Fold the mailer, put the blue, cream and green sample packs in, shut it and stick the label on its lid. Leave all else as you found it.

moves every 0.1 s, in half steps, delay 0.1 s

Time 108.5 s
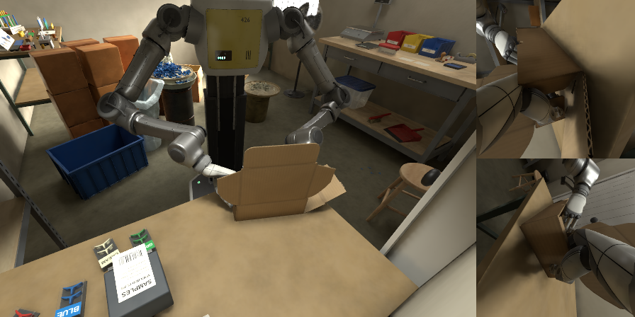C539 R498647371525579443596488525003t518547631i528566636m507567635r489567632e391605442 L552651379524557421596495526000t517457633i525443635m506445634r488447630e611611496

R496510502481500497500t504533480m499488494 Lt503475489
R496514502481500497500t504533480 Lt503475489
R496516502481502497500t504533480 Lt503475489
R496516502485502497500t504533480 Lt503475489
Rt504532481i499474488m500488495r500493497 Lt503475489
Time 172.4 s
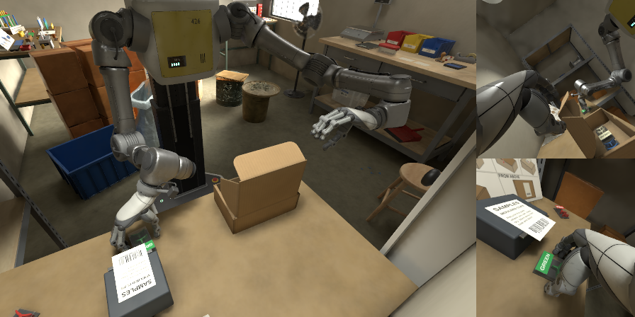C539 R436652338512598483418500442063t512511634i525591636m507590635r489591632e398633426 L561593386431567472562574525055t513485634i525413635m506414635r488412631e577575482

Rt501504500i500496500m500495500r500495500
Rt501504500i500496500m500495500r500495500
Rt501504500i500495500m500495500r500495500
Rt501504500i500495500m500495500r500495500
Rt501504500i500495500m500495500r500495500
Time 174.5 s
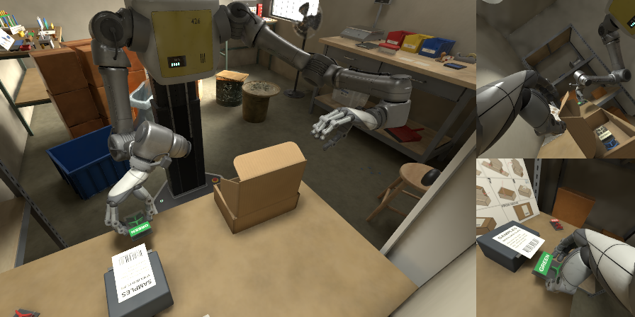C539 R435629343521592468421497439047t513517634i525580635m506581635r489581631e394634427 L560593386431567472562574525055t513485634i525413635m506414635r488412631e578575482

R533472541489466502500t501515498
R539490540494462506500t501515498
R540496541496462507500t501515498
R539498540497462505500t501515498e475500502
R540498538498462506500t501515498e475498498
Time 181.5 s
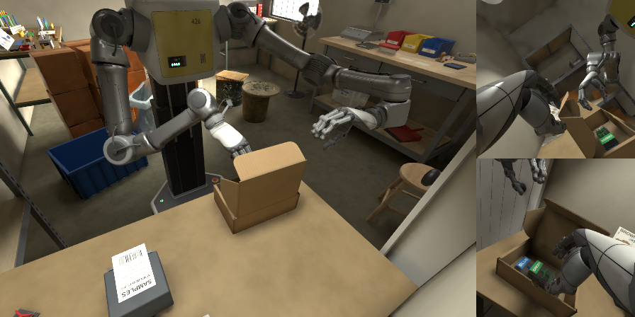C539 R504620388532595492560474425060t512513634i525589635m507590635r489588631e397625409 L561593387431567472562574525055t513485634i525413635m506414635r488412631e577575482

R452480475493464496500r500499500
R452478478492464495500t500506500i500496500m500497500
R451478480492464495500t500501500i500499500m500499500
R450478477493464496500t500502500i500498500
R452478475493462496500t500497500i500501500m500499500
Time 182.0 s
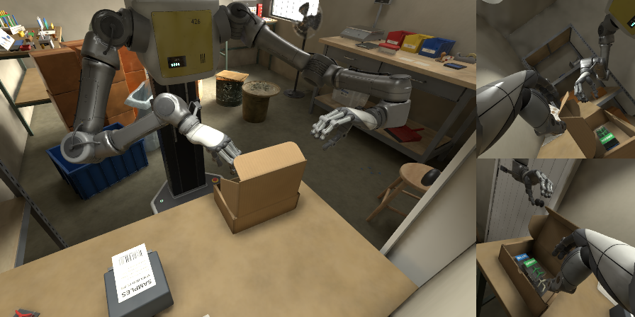C539 R491615382537593497581467451054t513517634i525586635m507588635r489588632e372614398 L560593386431567472562574525055t513485634i525413635m506414635r488412631e578575482

R453480477492462495500
R453480477492464495500
R453478477494464494500
R453478477494464494500
R453478477493464496500
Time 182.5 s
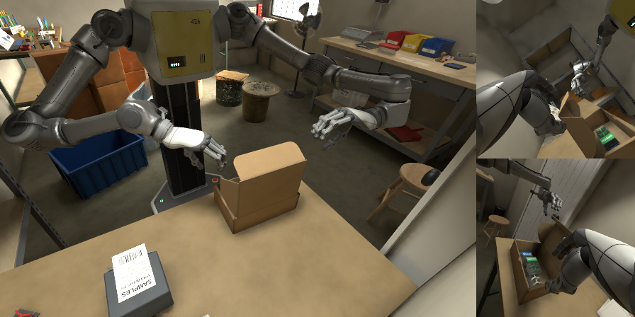C539 R479610376541591503590460484056t513515634i525587635m507587635r489587632e350590388 L560593386431567472562574525055t513485634i525413635m506414635r488412631e578575482

R453478477493464496500
R458478473494464494500
R463478469496468492500e485386471
R474476464497470491500e500462488
R486472462499466487500e519522493
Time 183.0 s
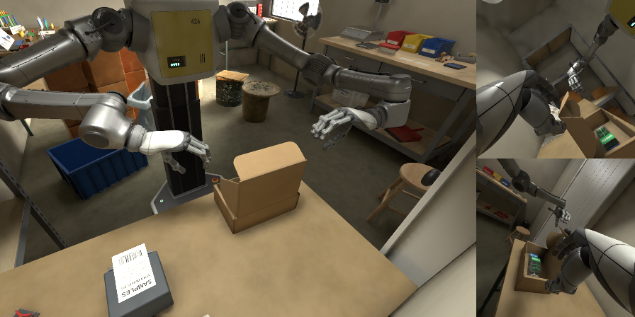C539 R469605368544589511588455515056t513515634i525587635m507587635r489587632e341562380 L560593386431567472562574525055t513485634i525413635m506414635r488412631e577575482

R505470460502466482500
R523468453505470477500
R540470447509474475500
R553472444513476473500
R558474445513478473500
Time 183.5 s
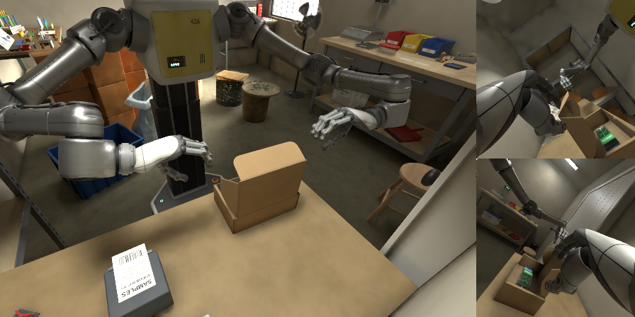C539 R477597355557577529569436534056t513515634i525587635m507587635r489587632e359579376 L560593386431567472562574525055t513485634i525413635m506414635r488412631e578575482

R556476448512482474500e617530474
R537482469508488484500
R513492492
hold
hold
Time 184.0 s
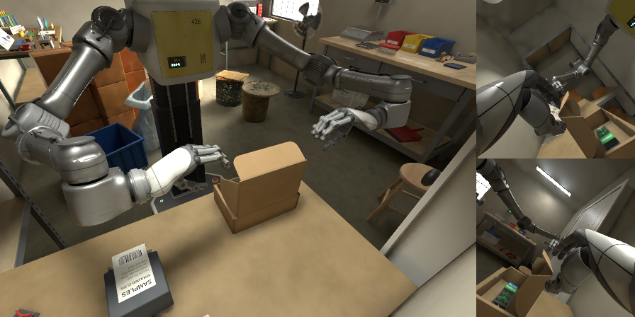C539 R485593348563567540557426536056t513515634i525587635m507587635r489587632e375582373 L560593386431567472562574525055t513485634i525413635m506414635r488412631e578575483

hold
hold
hold
R502498504
hold
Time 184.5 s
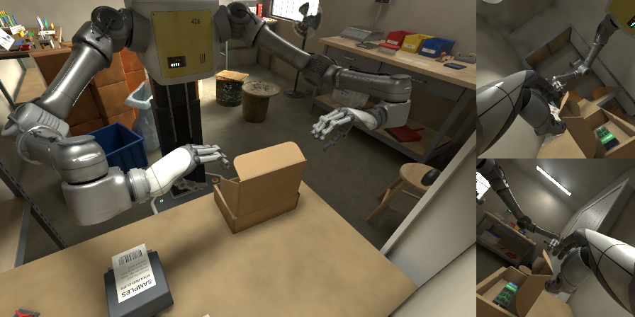C539 R485593348563567539557426535056t513515634i525587635m507587635r489587632e375582373 L560593386431567472562574525055t513485634i525413635m506414635r488412631e578575482

hold
hold
hold
Re521530511
Re537560524
Re549570532
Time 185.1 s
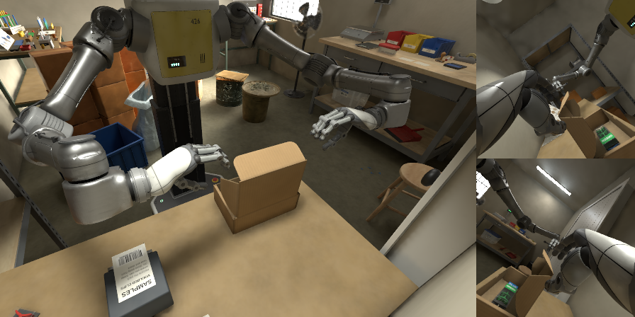C539 R485593348563567539557426535056t513515634i525587635m507587635r489587632e378589375 L560593386431567472562574525055t513485634i525413635m506414635r488412631e578575482

Re559566534
Re568560535
Re577554536
Re582546535
R501498503498500499500e588536534
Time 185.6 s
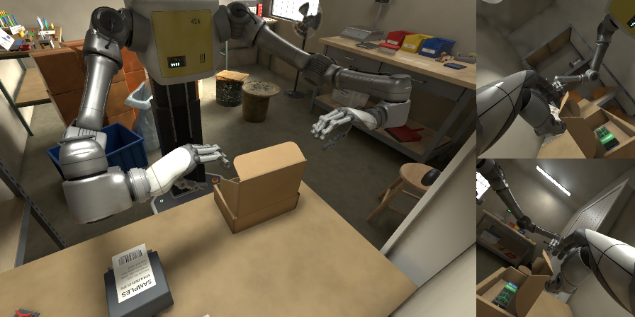C539 R485593348563567539557426535056t513515634i525587635m507587635r489587632e395605385 L560593386431567472562574525055t513485634i525413635m506414635r488412631e578575482

Re593526533
R501498503e585514527
Re550502511
hold
hold
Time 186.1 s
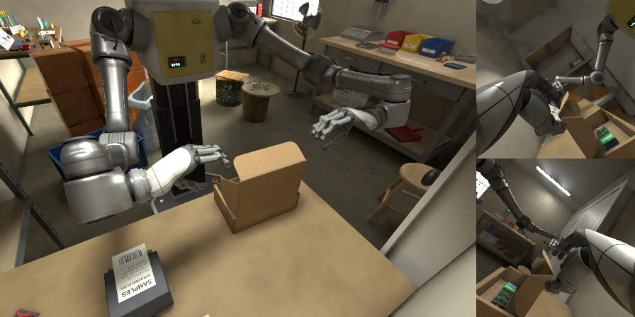C539 R485593348563567539557426535056t513515634i525587635m507587635r489587632e411610391 L561593386431567472562574525055t513485634i525413635m506414635r488412631e578575482

R499500504 L493498500
R521506516e495498497 L473506490
R545514527502500501500e502500501 L451516480
R551518531 L442520476
R551518531 L444520475
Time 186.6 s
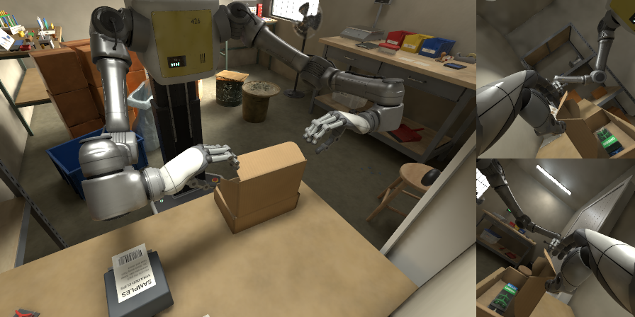C539 R493596353563567540557426535056t513515634i525587635m507587635r489587632e411611393 L552596382431567472562574525055t513485634i525413635m506414635r488412631e575578481

R543522528 L451524480
R532528524500500500500 L461528486
R523532520 L469532489e487512484
R517532518e498506506 L474532495
R502530523t500501500i500499500e478510505 L478528512
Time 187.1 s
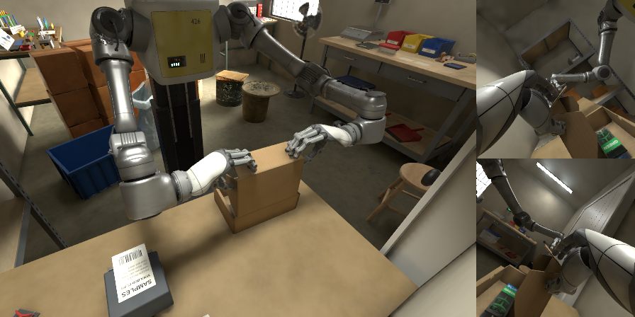C539 R502604358562567540557426535057t513514634i525588635m507587635r489587632e415614397 L542604378431567472562574525056t513485634i525413635m506414635r488412631e572583479

R487524530e472518513 L480522527i500501500
R480520537 L479518536
R479518539t500505500i500498500m499497500r500497500 L479518539
R482516538t500508500i500496500m499496500r500499500 L480518537t500498500m500501500r500501500
R480518537t500508500 L479518536t500493500i500503500m500503500r500505500
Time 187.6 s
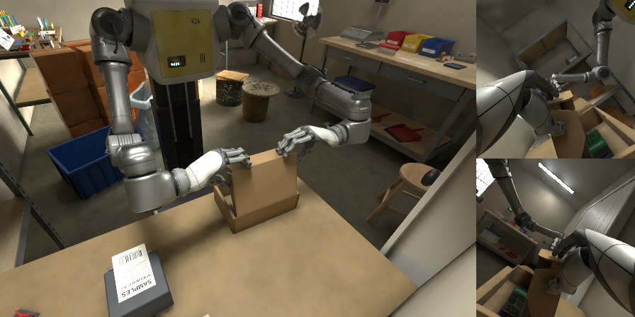C539 R498609368563567539557426535056t513516634i525585636m507590635r488588631e407621404 L537609387431567472562575525058t513486634i525413635m507410636r488412631e573589489

R480520537t500507500 L479518536t500492500i500504500
R480520537r500499500 L479520536t500492500r500501500
R481522536t500503499 L480522537t500494500r500501500
R483524534t499501500i500501500e472514520 L481524536t500496500
R482526531500498500500t499499500i500502500m500498500e461510513 L481526533t500496499i500503500m499505499r501501500
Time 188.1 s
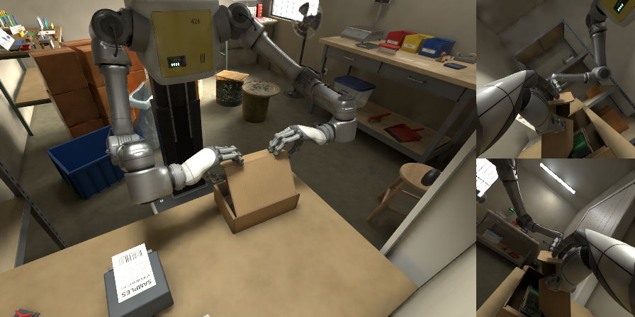C539 R493615377563567539557426535050t514520634i525583636m506589635r488588631e401627412 L532615397431567472562574525050t514480634i525417635m507411636r488414631e574594499

R483524530t500501500i500499500m500496500e468508512 L483524530t500497499e499508523
R488514518 L488514518t500499500i500502500
Rt500501500i500499500
R499500502i500499500m500498500 Li500499500m500502500
hold
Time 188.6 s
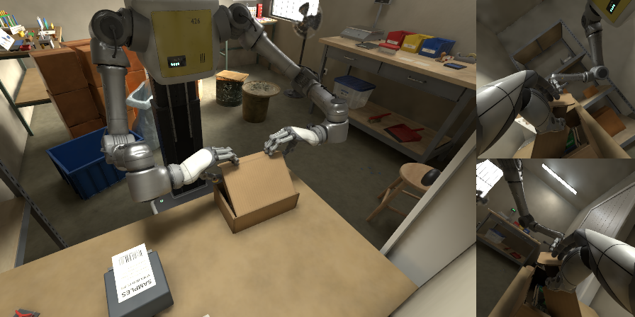C539 R491618381563567540557426536049t513519634i525583636m507586635r488588631e396628415 L530618401431567472562574525046t514479634i525420635m507414635r489415631e574595503

L501494503501500498500t500501500r500500501
L516470508504496493500t499505500i500494500m500497500r500496501
Ri500501500 L527444513508490488500t498514500i500486500m500489500r500488500
L517444507512484482500t497519500i500481500m500484500r500484499
L499458494517480478500i500485500
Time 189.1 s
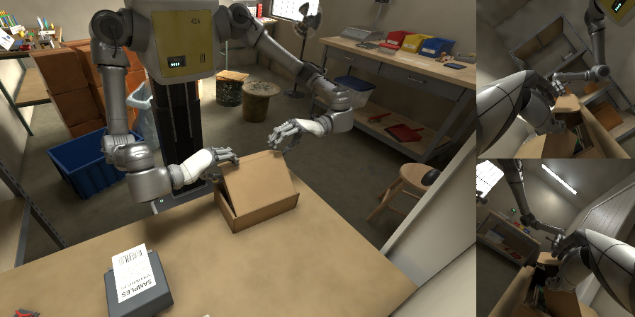C539 R491618381563567540557426536049t513519634i525583636m507586636r488588631e396628415 L535610402439574472566567534070t512492634i525406636m507404635r489404632e579587508

L489466488518480476500
L487468487516480475500r500498500e532428499
L488468485516478475500e529422493
L487468484516478475500
L485470486516478475500
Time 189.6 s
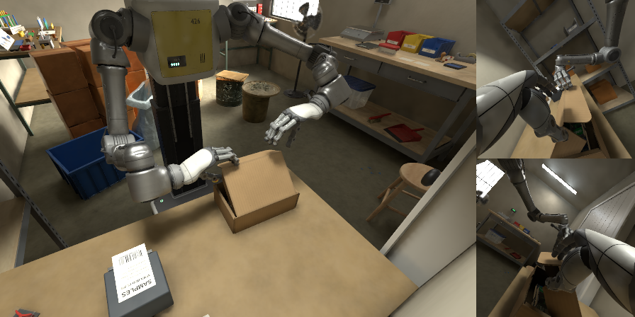C539 R491618381563567540557426536049t513519634i525583636m507586636r488588631e396628415 L533602398464590477570543557085t510500634i525398635m507398635r489397631e587567508

L485474486518478476500
L485478486518474480500
L485484486515472484500
L484490487514470485500
L484494487515468488500
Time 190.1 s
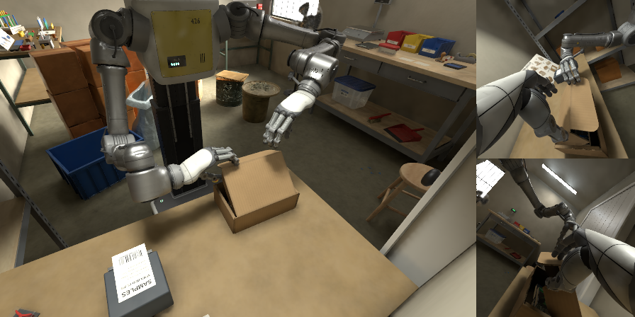C539 R491618381563567540557426536049t513520634i525583636m507586636r488588631e396628415 L530598395485598486559520578085t510500634i525398635m507398635r489397631e589555501

L485498490514468493500
L486504493514466497500
L486506493514466497500
L487508491514466497500
L485508490513466499500
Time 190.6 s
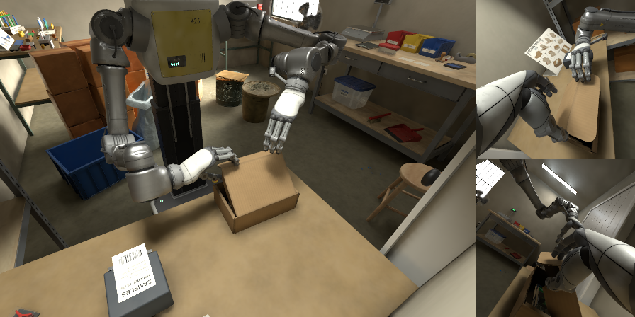C539 R491618381563567540557426536049t513520634i525583636m507586636r488588631e396628415 L527599392492600497531505595085t510500634i525398635m507398635r489397631e587558492

L486506493513466499500
L486506493514466497500
L486506493514466497500
L486506493514466497500
L487508491512468496500
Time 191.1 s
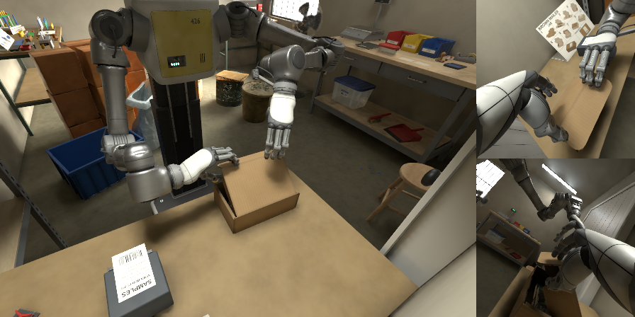C539 R491618381563567540557426536049t513520634i525583636m507586636r488588631e396628415 L524601390493599508499492600085t510500634i525398635m507398635r489397631e582560482

L488508492514468497500
L488506492514466497500
L487506491514466497500
L486512493514468497500
L487524494511470498500
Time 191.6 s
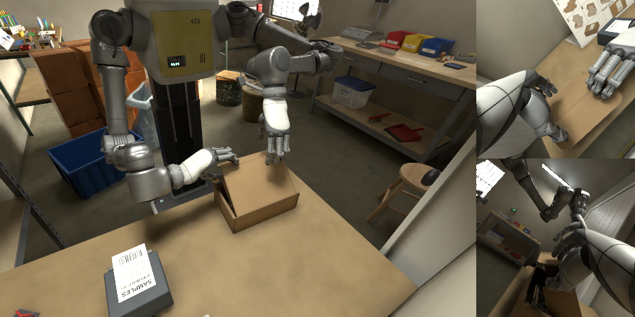C539 R491618381563567540557426536049t513520634i525583636m507586636r488588631e396628415 L520604388490598518467480592085t510500634i525398635m507398635r489397631e576561470

L492536495509474497500
L496544499507484497500
L497546501
L499528502
L501508503
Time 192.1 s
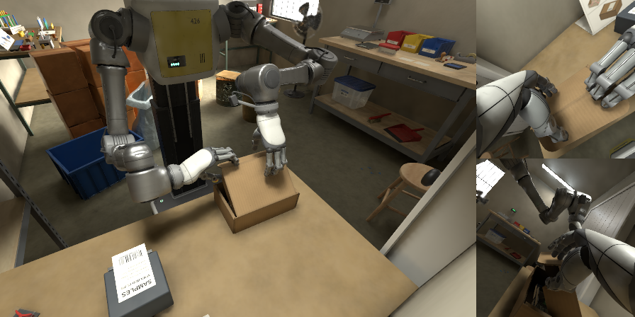C539 R491618381563567540557426536049t513520634i525583636m507587636r488588631e396628415 L519615387489597522455476586085t510500634i525398635m507398635r489397631e572567466

hold
hold
R463482480500506500500
R429468463502512501500t500501500i500499500 L499500502i500501500m500502500r500502500
R424478462501522503500t500506499i500496499m500497499 L495502504495500497500t501496500i500505500m500505500r500505500e504500505
R438494467499530504500t500508499i500495499m500497499r500499500 L496506507487500494500t500501500m500505500r500505500
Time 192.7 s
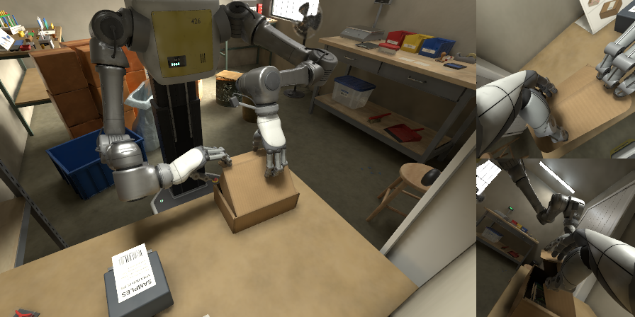C539 R482614375565567536560426531047t514520634i525583635m507585635r488588631e388628415 L519615387489597521455476586084t510500634i525399635m507399635r489398631e572567467

R448502473501534506500t500508499i500495500m500497500r500499500 L499508509484500492500i500505500m500505500r500505500
R456504476502538504500t500498501i500501501m500500501r500499500 L499510509484500492500i500505500m500501500r500505500
R457506474501538503500t500499501i500498501m500497501r500495500 L500508507484500492500i500505500m500499500r500505500
R457506474499536504500t500501501i500495500m500494500r500492500e482516546 L498510506484500492500t500501500i500505500r500505500
R457506474499536504500t501504500r500490500 L498510506484500492500t500492501i500503500m500503500
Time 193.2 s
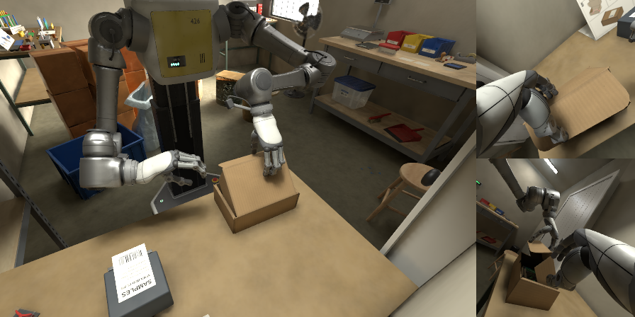C539 R468616366570570513570429508038t514525634i525578636m507581636r488585632e378632427 L519617388497600507454493589080t510501634i525406635m507403635r489407631e573571471

R457506474501538506500t501504500i500495500m500494500r500489500 L498510506484500492500t500492501
R457506474501538506500m500495500r500494500 L498510506484500492500t500492501r500501500
R459506475499536504500t500504499i500498500m500499500r500496500 L498510506484500492500t499495500i500503500m500502500r500502500
R459506475499538504500t501510498i499494499m500498499 L498512506485500490500t499497500m500502500
R457506474499538504500t500500499i500500499m500498500 L498512506484500492500t499497499i500503500r500502500
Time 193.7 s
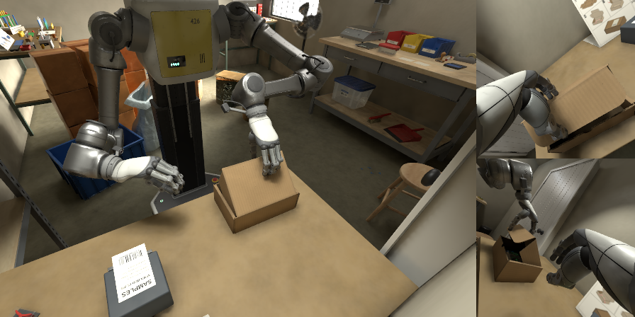C539 R456618358567573490571432483026t515531634i525571636m507574635r488573632e375635440 L519620388504600492455509589071t511495635i525408635m507407635r489410631e573577474

R458506473499538504500t500497501i500501500m500498500e495506537 L498512506484500492500t499496500i500503500m500502500r500502500e498516511
R460506474499538504500e491504532 L499512504484500492500t499496500i500503500m500502500r500502500
R460506474499536504500e489502528 L499512504484500492500t499495500i500505500m500504500r500503500
R460506474499536504500e499504528 L498512506484500492500t499495500r500503500
R460506474501538506500e502504525 L497514505484500492500t499495500m500503500r500503500
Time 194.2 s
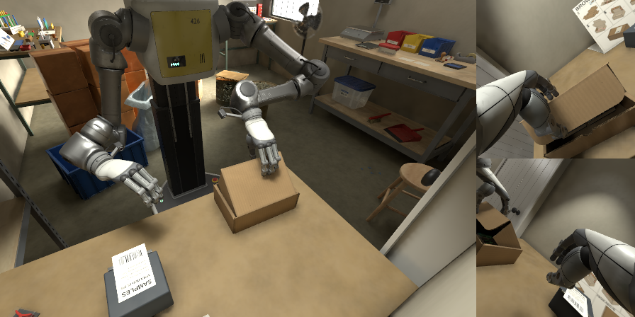C539 R444620349557576468563435458026t515529635i525572635m507572635r488572632e373636449 L519622389512597477456526586065t511493634i525412635m507411635r489414631e572582477

R463506473501538506500e503502521 L496518507482500491500t499495500i500504500m500503500r500503500
R463506473499538504500e507502519 L496518509482500491500t498494500i500504500
R463506473499538504500e513504516 L496518509484500492500t498494499i500504500m500503500r500502500
R464506474499536504500e524506511 L495518508487500494500t498494499r500501500
R469506478499532504500e531506508 L495516508491498496500t498494499i499505499m500503499
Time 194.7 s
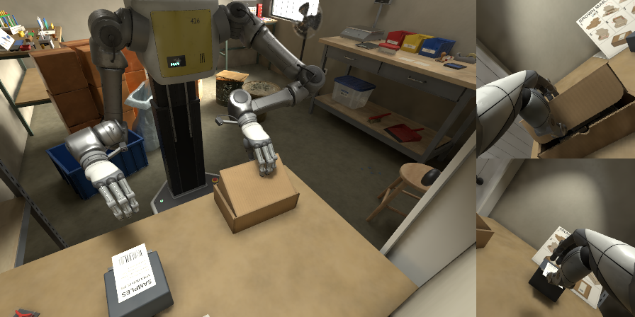C539 R432622341540578452547438438026t515529635i525571635m507572635r488572632e375637454 L518626390519591462459542581060t512490634i525414635m507413635r489416631e570588481

R479504484499522504500e521504502 L496514509493500496500t498495500r500501500
R490500493e507500497 L496514509495500497500t498497500i500504500m500502500
R497500498499504502500e504500498 L499508509500500500500t499499500i500501500m500500501
Re504500498 L499502509505500503500t500501500i500499501m500499501r500499500
L501500510509500504500i500499500m500499500
